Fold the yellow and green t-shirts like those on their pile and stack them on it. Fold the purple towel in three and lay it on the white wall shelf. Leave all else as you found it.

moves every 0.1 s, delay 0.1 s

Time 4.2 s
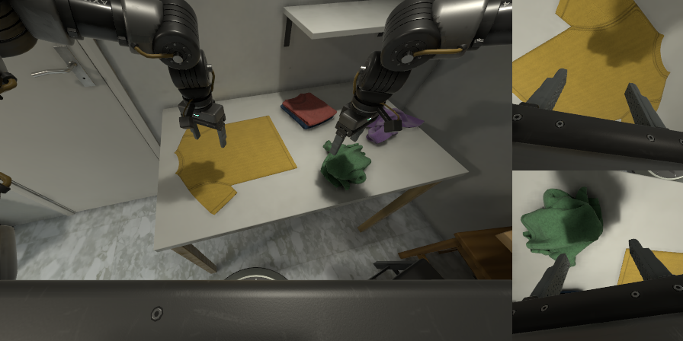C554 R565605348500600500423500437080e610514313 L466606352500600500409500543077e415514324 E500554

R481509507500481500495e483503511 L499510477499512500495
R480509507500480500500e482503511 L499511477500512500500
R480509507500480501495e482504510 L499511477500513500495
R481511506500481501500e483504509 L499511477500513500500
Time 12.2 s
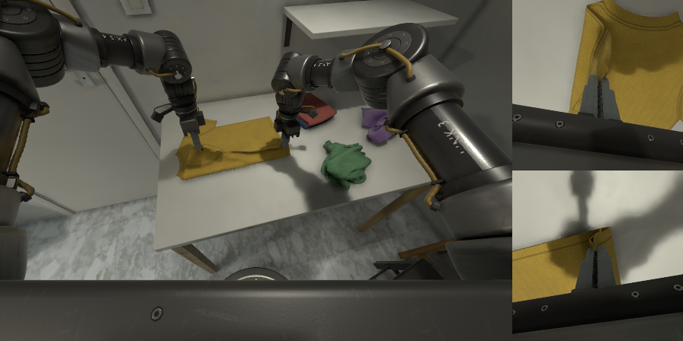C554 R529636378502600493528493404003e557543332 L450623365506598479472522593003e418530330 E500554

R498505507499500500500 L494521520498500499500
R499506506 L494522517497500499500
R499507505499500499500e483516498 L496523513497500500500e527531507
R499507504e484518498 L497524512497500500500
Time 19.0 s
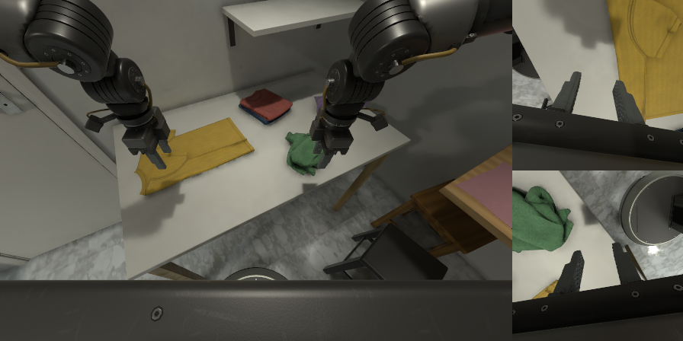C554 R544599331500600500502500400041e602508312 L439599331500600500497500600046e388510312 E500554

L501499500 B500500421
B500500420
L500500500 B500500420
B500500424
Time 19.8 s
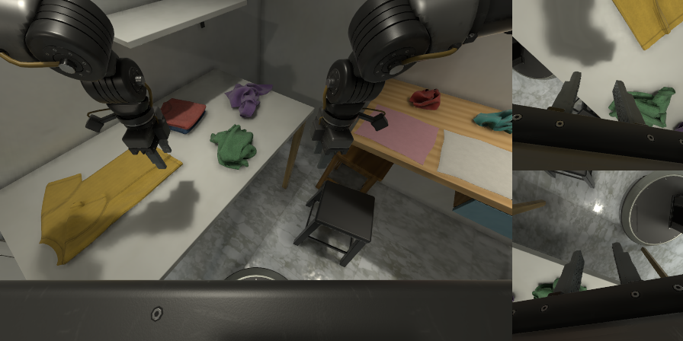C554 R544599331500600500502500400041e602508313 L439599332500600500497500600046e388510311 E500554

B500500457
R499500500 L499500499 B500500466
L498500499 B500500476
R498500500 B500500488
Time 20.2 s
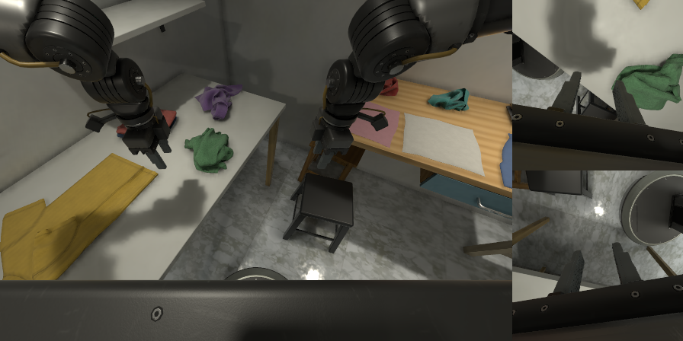C554 R544599331500600500502500400041e600508315 L439599331500600500497500600046e386510309 E500554

B504500497
B514500500
L499500501 B529500500
B542500500
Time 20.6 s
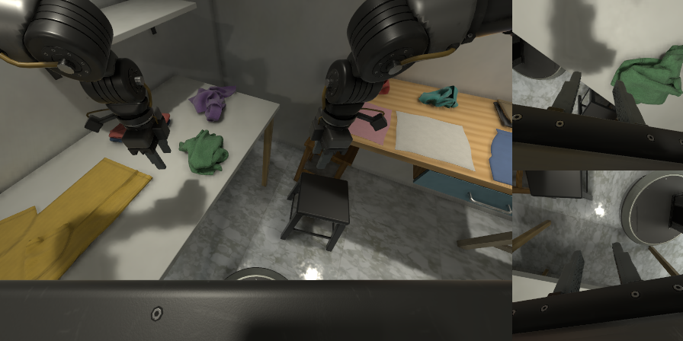C554 R544599331500600501502501400041e599508319 L439599332500600501497499600046e386510312 E500554

B552500500
B557500500
B558500500
B552500500
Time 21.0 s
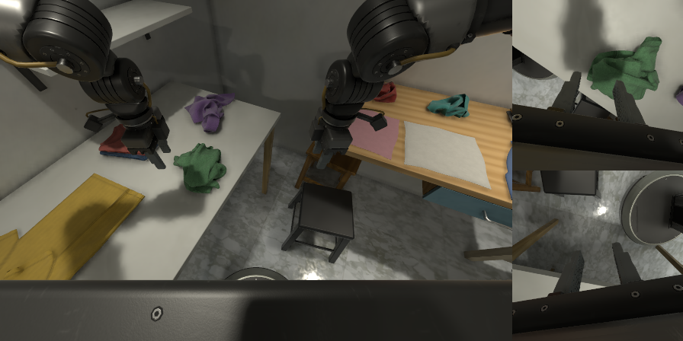C554 R544600331500600500502500400041e599508318 L439599331500600500497500600046e386510311 E500554

R500499499 B543500500
B530500500
B515500500
B504500503
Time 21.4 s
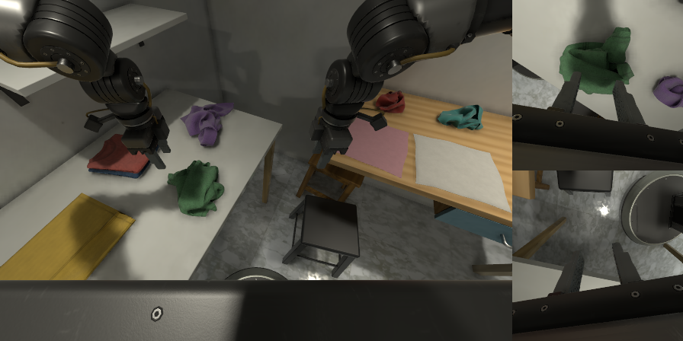C554 R544600330500600500502500400041e599508314 L439600331500600500497500600046e386510307 E500554

B500500511
B501500520
R498500501500499500500 L499501501 B503500529
R498501503 L498502502 B505500538
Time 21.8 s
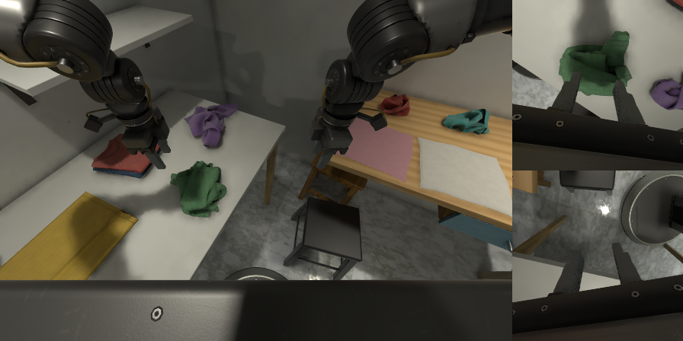C554 R544599331500600501502501400041e598508318 L439599332500600501497499600046e384510308 E500554

B506500546
B506500553
B506501560
L499500499 B507501566
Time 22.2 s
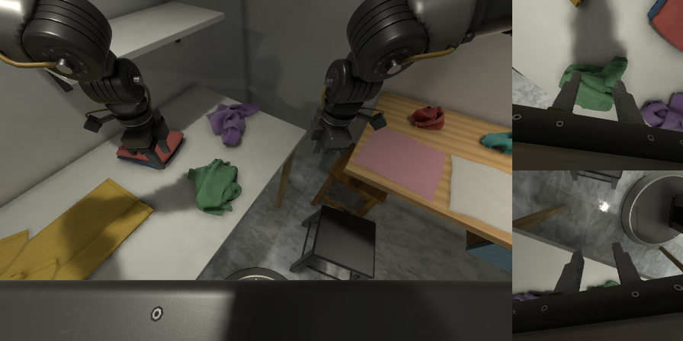C554 R543599331500600500503500400041e597508318 L438599331500600500497500600046e383510306 E500554

R499500500 B509501571
B510501575
B510501579
B509501580
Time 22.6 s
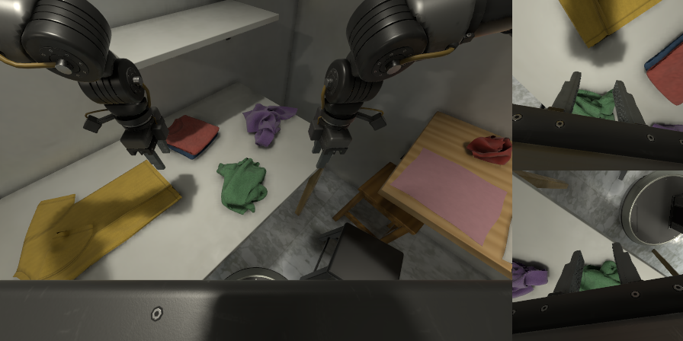C554 R543599331500600500503500400041e596508319 L438600331500600500497500600046e383510305 E500554

B510501583
B510501584
B510501582
B509501580
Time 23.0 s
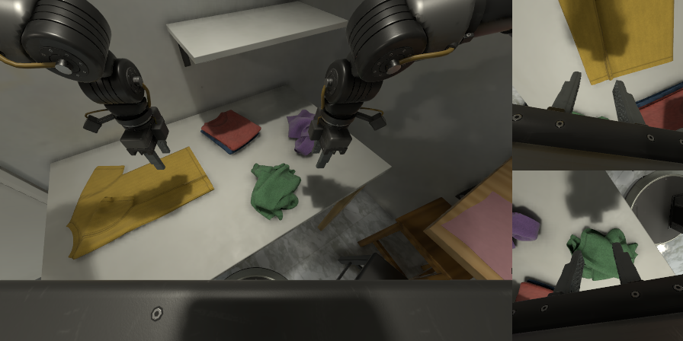C554 R543599331500600500503500400041e596508319 L438600331500600500497500600046e382510305 E500554

L500499499 B509501577
B509501574
B509501571
B508501564
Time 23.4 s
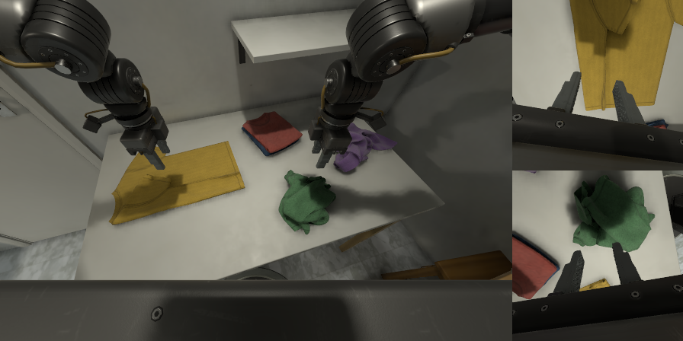C554 R543599331500600500503500400041e596508319 L438599331500600500497500600046e383510306 E500554

B507501559
L501500500 B506501552
B505501544
B504501535
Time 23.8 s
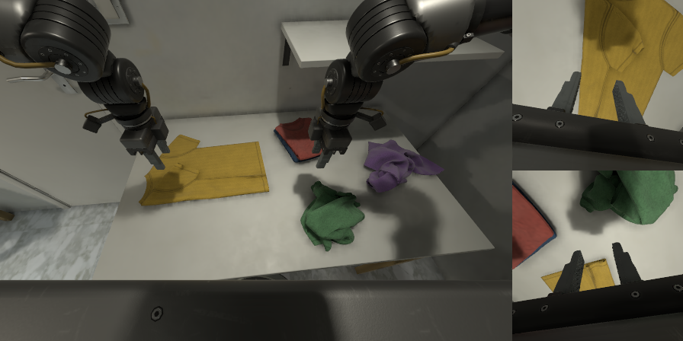C554 R543599331500600500503500400041e598508317 L438600331500600500497500600046e384510307 E500554

B503501528
R501500500 B502501518
L501499500 B501501510
R502500499 L502499500
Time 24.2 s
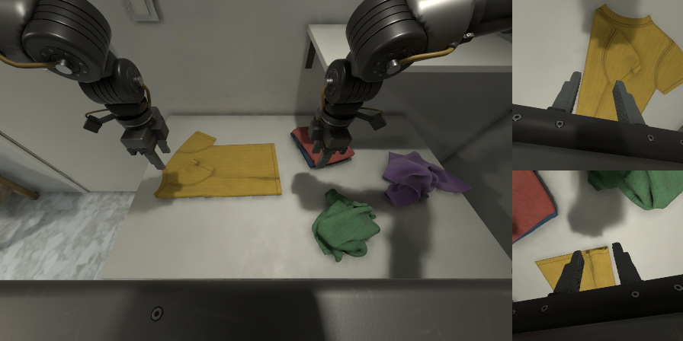C554 R543599331500600500503500400041e599508316 L438600331500600500497500600046e385510308 E500554

hold
hold
hold
hold
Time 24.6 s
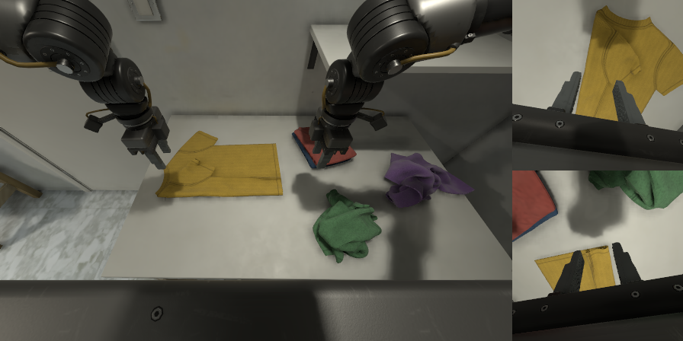C554 R544599331500600500503500400041e599508316 L439599331500600500497500600046e385510308 E500554

R494504505 L500505509 B500500500
R488508511 L500509519
R482512517 L500514529
R479514520 L499516534
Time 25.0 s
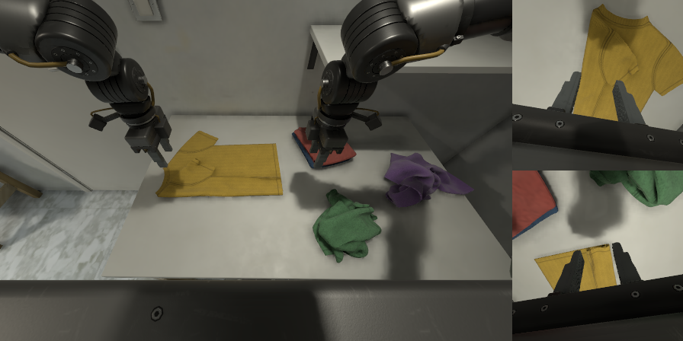C554 R540602334500600500503500400041e594510319 L439602337500600500497500600046e388513312 E500554

R476516521 L499518538
R473516522 L499519541
R472517524 L499521544e520514517
R472519526 L499522546e524514518
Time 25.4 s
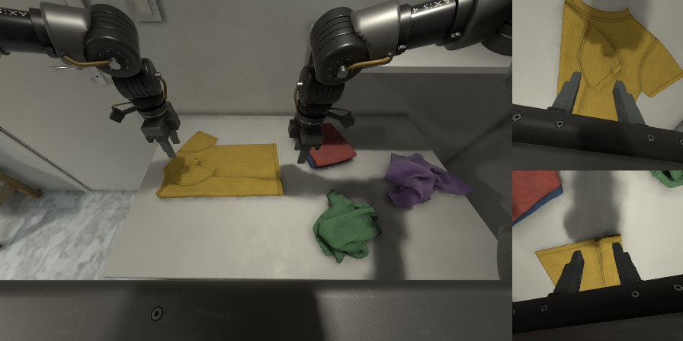C554 R530608343500600500503500400041e582516325 L439609352500600500497500600046e394519318 E500554

R473520527 L500522546
R473520527 L500523546
R476520526 L499523544
R480520527 L500522542
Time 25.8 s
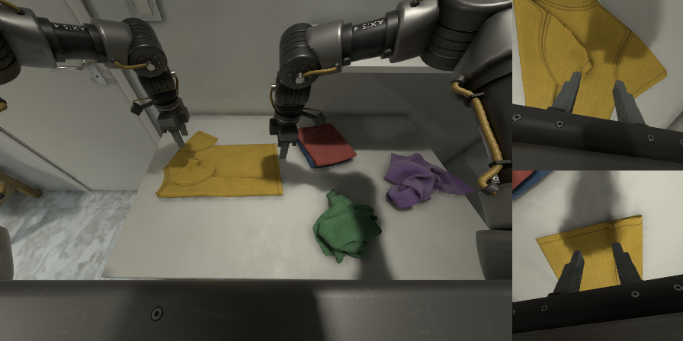C554 R518617355500600500503500400041e569524329 L438620373500600499497501600046e406527326 E500554

R485521526 L500521538
R489521525e475516503 L500521534
R495520525 L500520528
R501520525 L500519524
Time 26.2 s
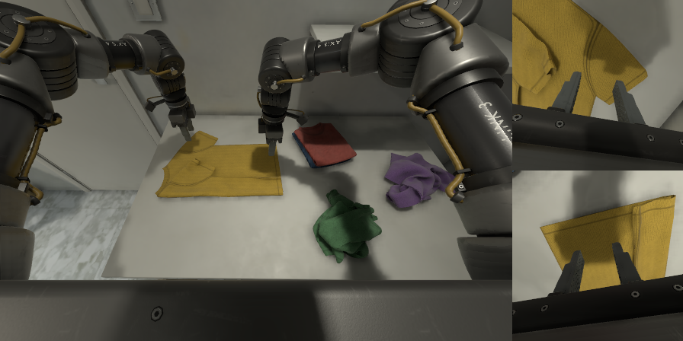C554 R514625364500600500503500400041e558531330 L438628386500600500497500600046e419537331 E500554

R505521528 L499519521e525529508
R507523531 L500519519501500500500e527533507
R507523532 L500519516e529531504
R506522529e478533500 L500517514e530529501
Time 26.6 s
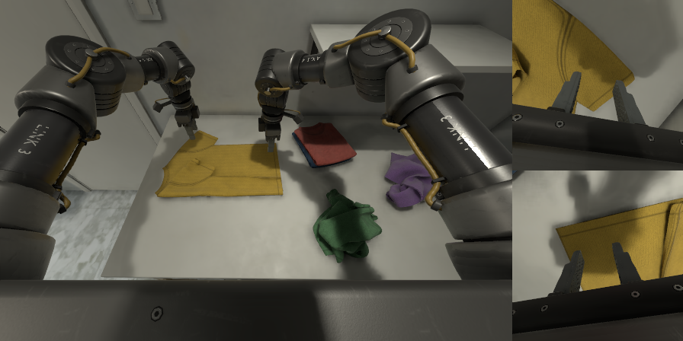C554 R515633376500600500503500400041e551540331 L438635394500600500497500600046e431549334 E500554

R505518521e482533499 L499514510
R503515512 L500512506
R501511505 L500509504
R500509501 L501508502
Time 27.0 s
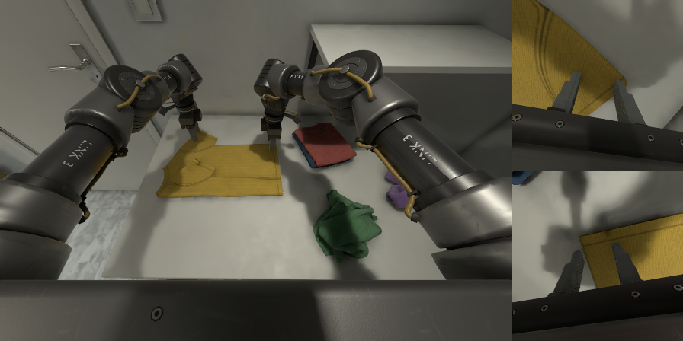C554 R517641384500600500503500400041e545551331 L438641398500600500497500600046e438558333 E500554

R500506500 L500506501
R501505500500500500500 L500505501
R501504500 L500504501
R500504500 L500503500500500500497
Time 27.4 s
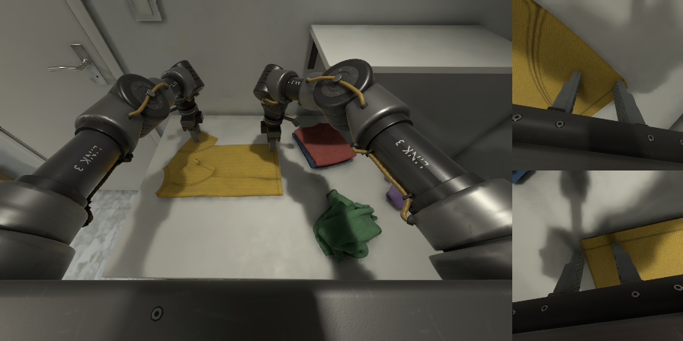C554 R517644384500600500503500400041e544553331 L438644398500600501497499600046e440561333 E500554

R500503500500500500497 L500503500500500500508
hold
hold
hold
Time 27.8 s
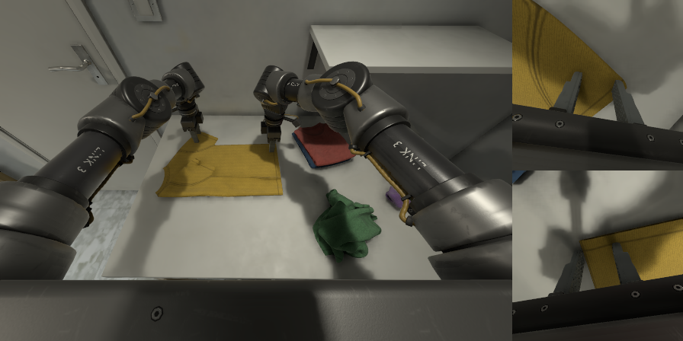C554 R517644384500600500503500400038e544554331 L438644399500600501497499600044e440561334 E500554

hold
hold
R500502499500500500496 L500503499500500500494
R500502498500500500490 L500502498500500500490
R500503498 L500502497e492493502
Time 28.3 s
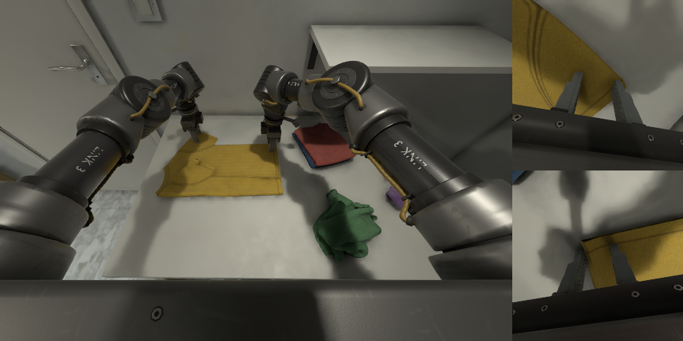C554 R517644384500600500503500400028e544553331 L438644398500600501497499600034e439560334 E500554

R500503498500500500496 L500503497500500500493e491493502
R500502497 L500502496e492495500
R500503497500500500495 L501502497500500500494
R500503497 L500502497
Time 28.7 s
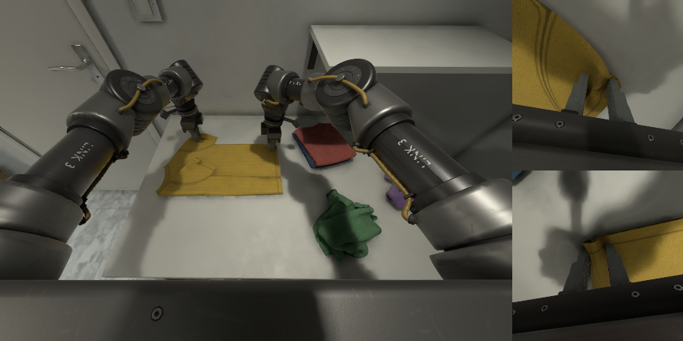C554 R517644383500600500503500400019e546552331 L438644397500600501497499600021e436558334 E500554

R500502497500500500495 L500502497500500500495
R500502497 L500502496
R500503498500500500496 L500503496499500500494
R500502497 L500503496
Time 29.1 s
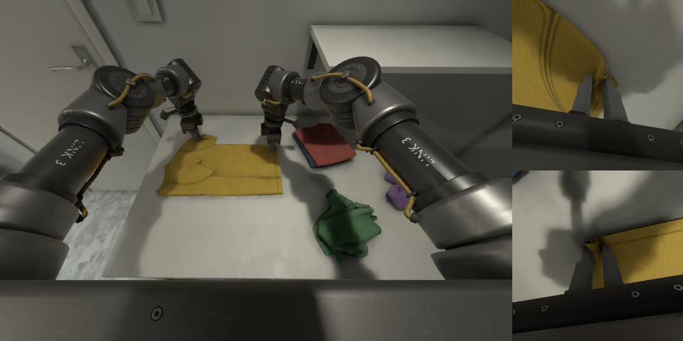C554 R517644382500600500503500400010e547552332 L438644396500600501497499600010e433556334 E500554

R500502497500500500497 L500503497500500500497
R500503497 L500503496
R500503497500500500495 L500503496499500500495
R500502497 L500503496499500500500
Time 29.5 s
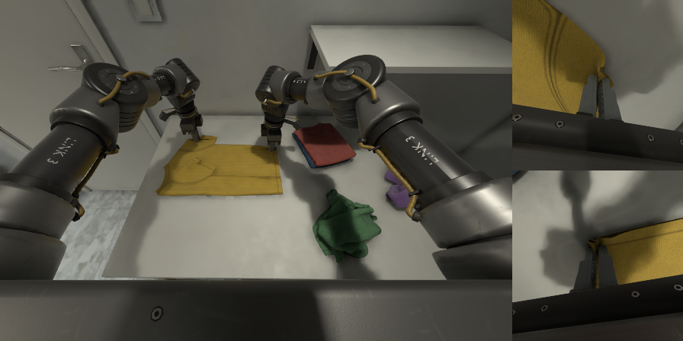C554 R517644381500600500503500400003e549551332 L438644395500600501497499600003e431555334 E500554

R500503497 L500503496
L500503497
hold
R500503499
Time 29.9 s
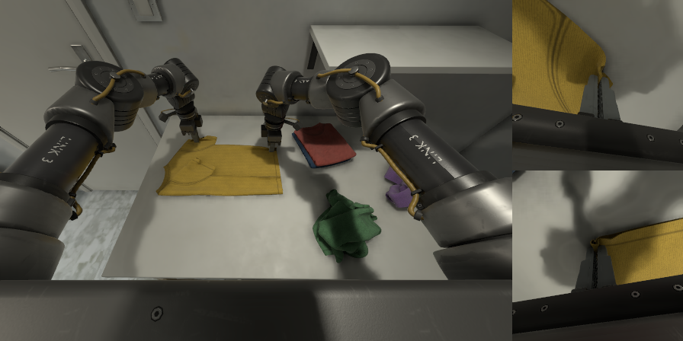C554 R517644380500600500503500400003e550551332 L438644394500600501497499600003e429554334 E500554

hold
hold
R500500499501500500500 L500496497501500500500
R500498498503500500500 L500490494502500500500
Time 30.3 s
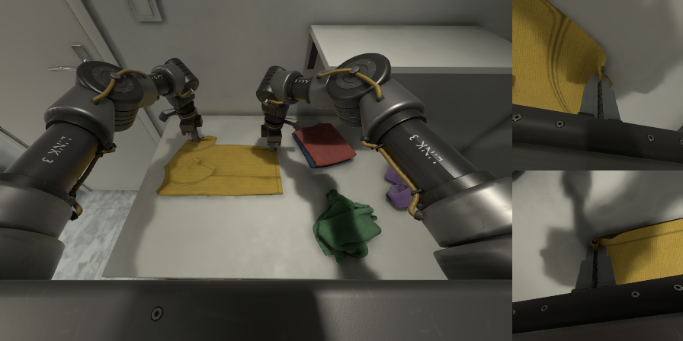C554 R517644380500600501503501400003e551550332 L438644393500600501497499600003e428553334 E500554

R500495497504500500500 L500482492504500500500
R500492495505500500500 L501478490505500500500
R501490495505500500500 L501475488506500500500
R501491495505500500500 L501477486506500500500
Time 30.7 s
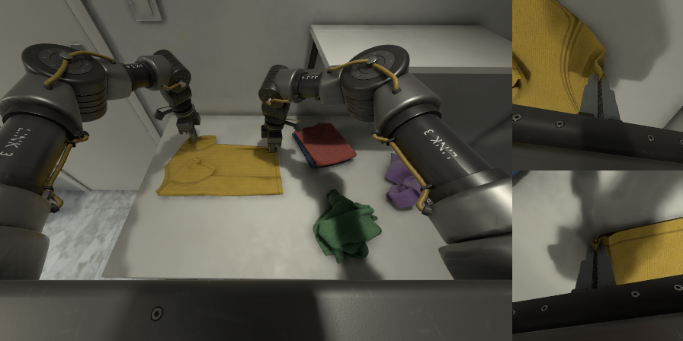C554 R518641378500600508503508400003e557547333 L438635389500600509497491600003e414544331 E500554

R500492494506500500500 L500479483506500500500
R500492493506500500500 L500481480505500500500
R500492492506500501500 L501482477505501500500
R501493492506500501500 L501485475506500500500e476485488
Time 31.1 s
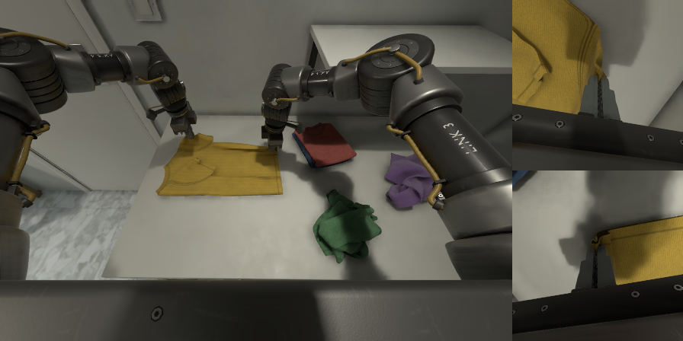C554 R518638375499599517503517402003e563543333 L439626380500598518497482598003e402538326 E500554

R501495491506500500500 L501488474506500500500
R501495490505500500500 L501491473505500500500
R500497490506499500500 L501495473505500500500
R500498491506499500500 L501499473506500500500
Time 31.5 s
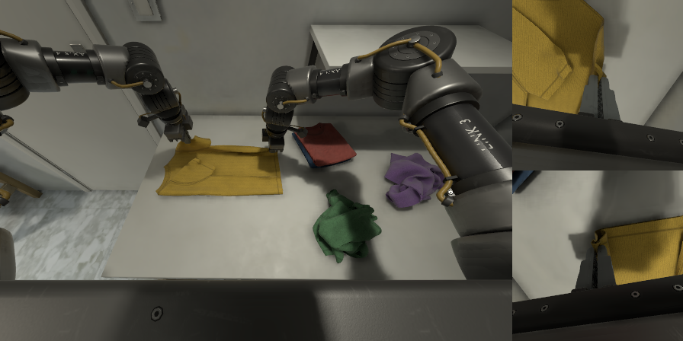C554 R518636371499597525503525403003e568541332 L439623369499597526497474596003e393534322 E500554

R500500490506500500500 L501503472506500500500
R501500490506500500500 L501505472506500500500
R501501491507500500500 L501509473506500501500
R501502491507500501500 L502512475506500501500
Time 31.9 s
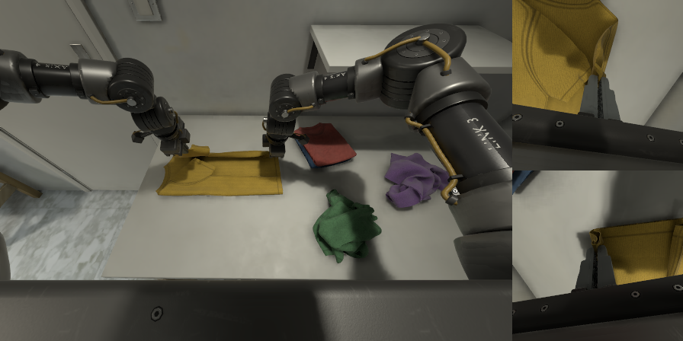C554 R518636368499594533503533406003e570540332 L439625359499594534497466594003e387535319 E500554

R501505492506500501500 L501516478506500500500
R501506494506500500500 L501519481506500500500
R500507495506500500500 L500521484506500500500e503515504
R499507495506500500500 L501522488506500500500e503517504
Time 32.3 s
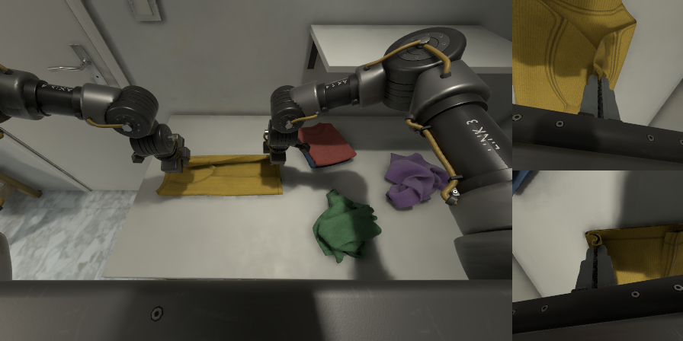C554 R518638365499591541503541409003e571542332 L439633351499591542497458591003e387541320 E500554

R500507496506500500500 L501520491506500500500e503518504
R500505497505500500500 L500516493505500500500e503514504
L499509496e501508502
hold
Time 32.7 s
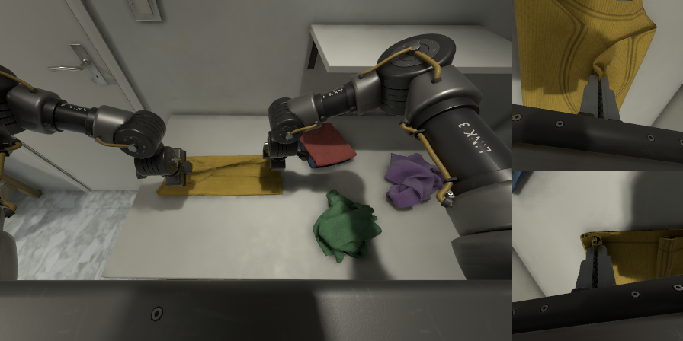C554 R518640364499588547503547412003e569544333 L439639348499588548497452588003e388546321 E500554

hold
hold
R501500499499500500510 L501500499499500500510
R500500498499500500511 L500500498499500500511
R500500497499500500500 L500500497499500500500
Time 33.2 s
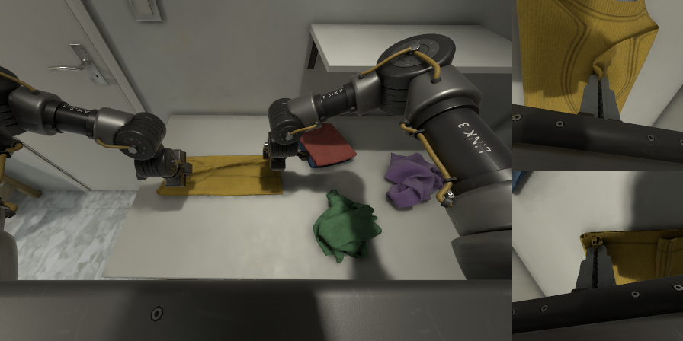C554 R518640363499589546503546411004e570544333 L440639348499588547497453588003e388546321 E500554

R500500496499500500513 L500499496498500500517
R501500495498500500500 L501499495
R501499494498500500507 L501499495498500500509
R500499494497500500500 L500499495497501500500
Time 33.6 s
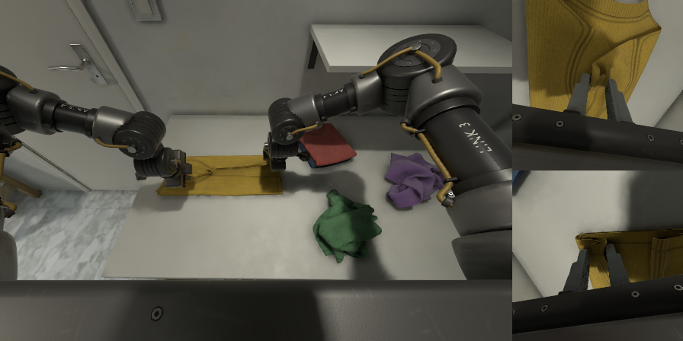C554 R518640362499590544503544410030e570544333 L440639346499589545497455589030e388545321 E500554

R500500494497500500504 L500499494497500500506
R500499493497500500500 L500499492497500500500
R500498492497500500503 L500498491496500500504
R500496491495500500500 L501495488495500500500
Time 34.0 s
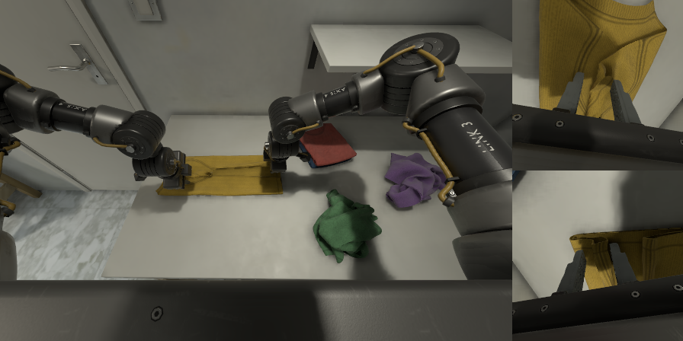C554 R518640359499591541503541409038e570543332 L440639343499591541497459591042e387544320 E500554

R500494490494500500500 L501493484494500500503
R501492489494500500500 L501490485494500500500
R501491489494500500504 L500489488494500500504
R502490490493501500500 L499489493493502501500
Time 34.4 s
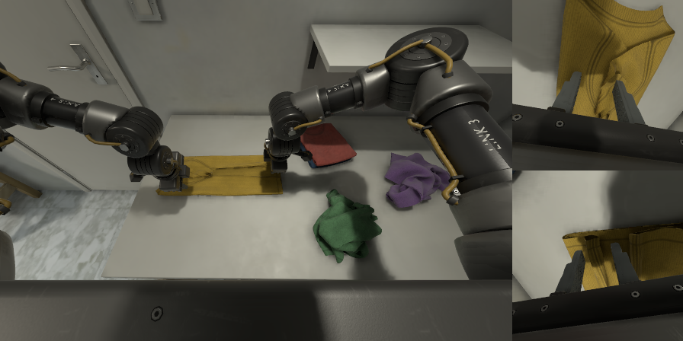C554 R518637355498594533503533406042e572540332 L440635338499594534497466594049e387540320 E500554

R504488491493503500500 L497489498493504501503
R506486492493505500500e506487498 L496487501493508501500
R508484492493507501504e507485497 L494486502493511502503
R509482492493509501500 L492486502493514503500
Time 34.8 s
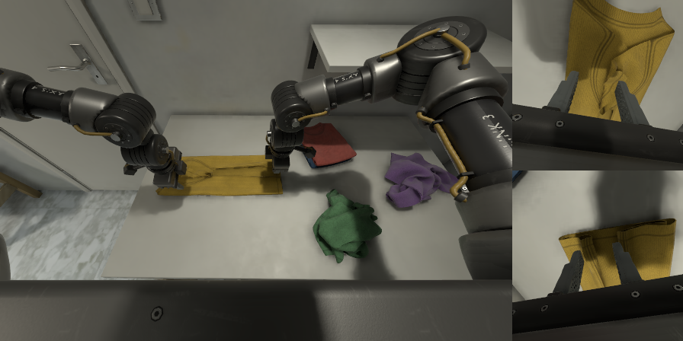C554 R520632351500597524498524403046e574535331 L439630337500597524505476597055e384535317 E500554

R511482491493511502500 L490487503493516503500
R513481491494512502500 L490487503493518503500
R513482491494512502504 L490489503494519503504
R514483491495512502500 L491491502496518503500e497491495
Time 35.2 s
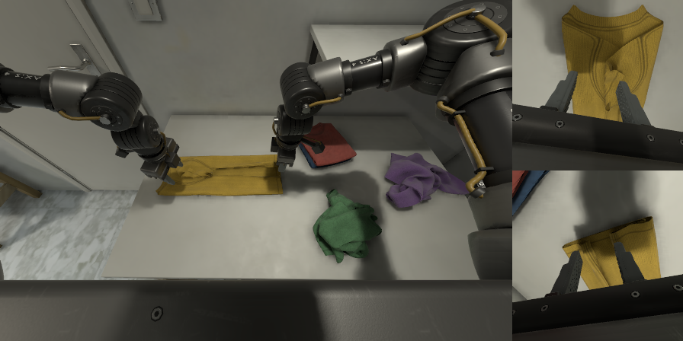C554 R525623347500599514480514403050e580531330 L434624338500599514532487594059e381532314 E500554

R514484490496512502500e514485494 L492494502497517502500e497493495
R515486489497512501500e514484493 L493497502497516502500
R516486489497512501504e516487493 L493500502498516502503
R520486488498513501500e518485491 L493501503498516502500
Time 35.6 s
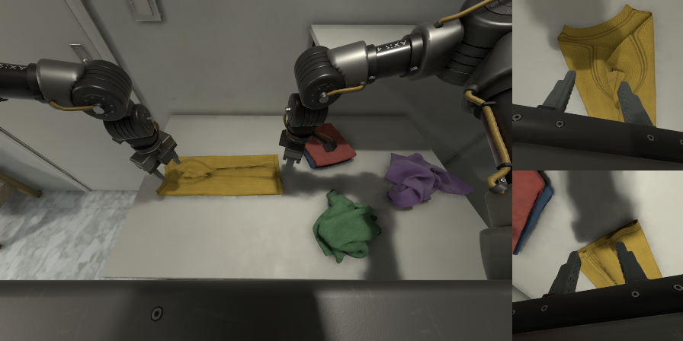C554 R531618343500599510465510407054e587525327 L431623339500600510552492585062e379530313 E500554

R522486487498514501503e519479488 L494502504499516501500
R525486484498515501500e522482487 L494503503499517501500
R527486484498516501500e526487486 L494503503499517501500
R528486483498516501500 L495503504498518501500
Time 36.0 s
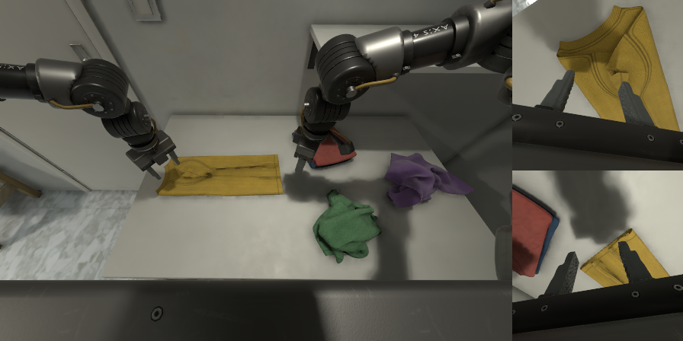C554 R540612338500600508447507416057e597518322 L429624340500600508571494571062e378531312 E500554

R530487483498516500505 L495503504498518501503
R530487483498517500500 L495504504498518501500
R531487483498517500500 L495504504499517501500
R530487483498516501500 L495504504499517501500
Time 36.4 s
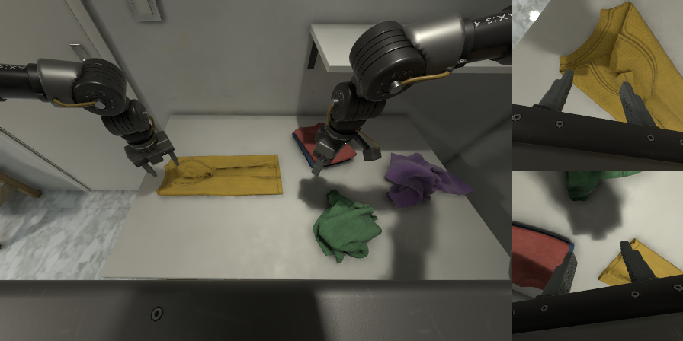C554 R552607331501600506428504430062e609515314 L426625342501600505586497551065e378531312 E500554

R530488483498516501504e531492477 L496504504499517500500
R529489484498515500500e525486476 L496504504498516500500
R529490484498515500500e523485474 L496504504498515501500
R526490485498514500500 L496504504499514501500
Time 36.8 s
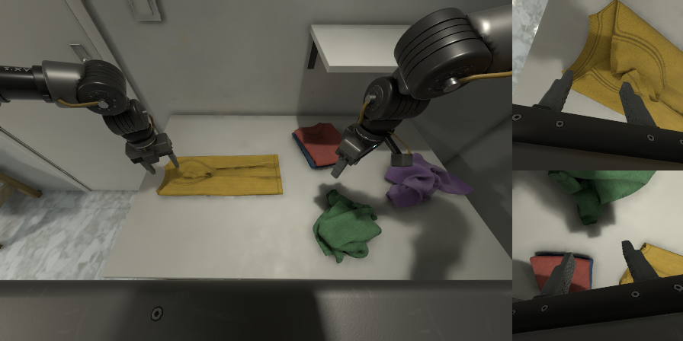C554 R564602324500600503415502448066e620510304 L425627344501600502596498529065e378532312 E500554

R524491486498513500503 L497504504499513501500
R522492488498511500500 L497503504499512500500
R520493490498510500500 L497502503499510500503
R516494492499508500500 L497502502499508500500
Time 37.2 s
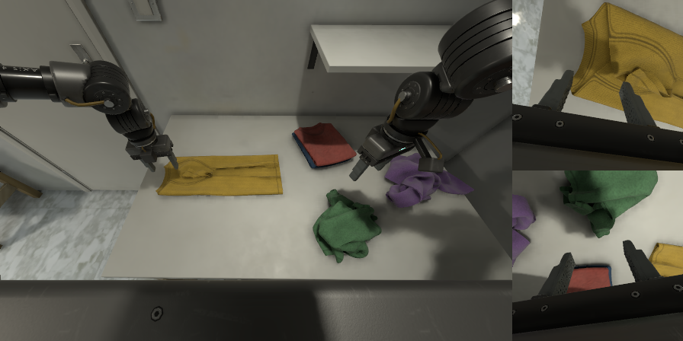C554 R574598318500600501407500464069e629510296 L423629346501600501599499511065e379533313 E500554

R511495493499506500500 L498502502500506500500
R507497496 L499501501500504500500
R503499498500501500500
hold
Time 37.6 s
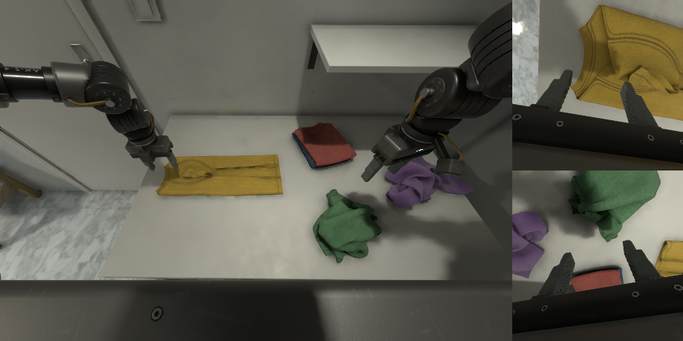C554 R578597316500600500404500471069e632510292 L423629346500600500600500503068e379533313 E500554

hold
hold
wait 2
L507501507500500500494e511496507
L515503515500500500486e518499513
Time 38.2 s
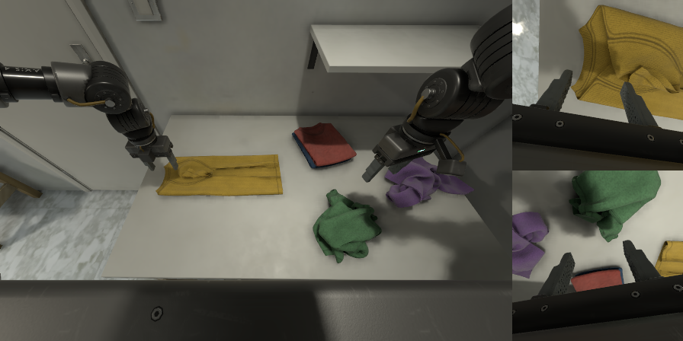C554 R578597316500600500404500471069e632510292 L423629346500600500600500503068e380532314 E500554

L521504522e525504518
L524506525500500500481e528505519
L526507525
L525507522500500500492
